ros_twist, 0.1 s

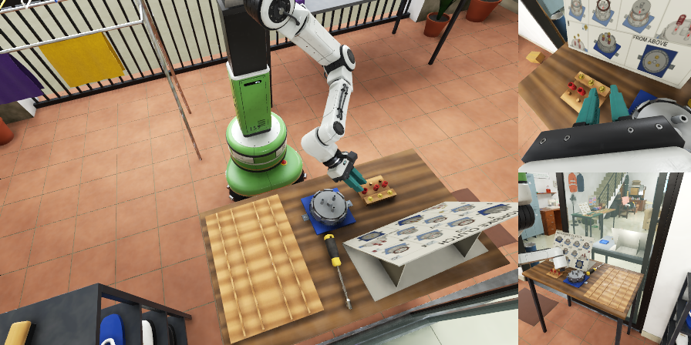R 708 190 93, 59 55 -59, 68 -74 0, 23. Base. Camera 1072 -222 884, -55 10 -83, 28 96 -7

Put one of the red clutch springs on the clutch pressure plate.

twist: {linear: {x: -0.020, y: 0.106, z: -0.074}, angular: {x: -0.06, y: 0.03, z: -0.41}}
gripper: {position: 0.023}
cmd_vel: {linear: {x: 0.000, y: 0.000}, angular: {z: 0.00}}
